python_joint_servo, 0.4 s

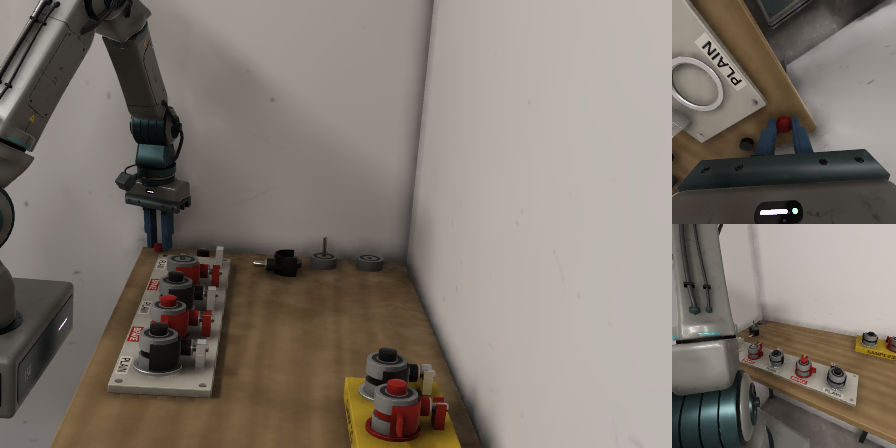R joints -41 26 26 117 -20 32 14, 279 418 24, 6 14 -99, -91 41 0, 21. Torso joints 464. Camera 534 -1404 543, 4 97 -24, 100 -2 8
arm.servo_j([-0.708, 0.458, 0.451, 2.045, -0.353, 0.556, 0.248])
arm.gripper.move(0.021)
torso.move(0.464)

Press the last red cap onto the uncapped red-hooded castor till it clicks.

arm.servo_j([-0.491, 0.303, 0.533, 2.158, -0.228, 0.587, 0.030])
arm.gripper.move(0.000)
